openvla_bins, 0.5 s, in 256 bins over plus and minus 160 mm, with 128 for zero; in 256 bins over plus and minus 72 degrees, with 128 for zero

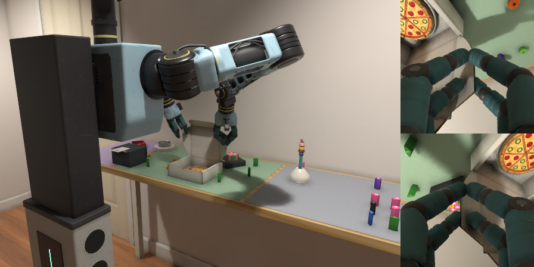R 96 24 1181, 2 81 59, -100 0 2, 0, tips 19 -7 131, 19 6 130, -19 8 131, -19 -12 132. L -83 -3 1305, 37 86 36, -39 -21 90, 0, tips 19 8 131, 19 -5 131, -19 -11 131, -19 9 132. Base. Camera 1245, -1 -97 -22

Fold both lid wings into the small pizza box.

112 128 129 130 171 137 0 128 128 128 128 128 128 128 128 128 128 128 128 134 130 115 129 85 117 0 128 128 128 128 128 128 128 128 128 128 128 128 128 128 128
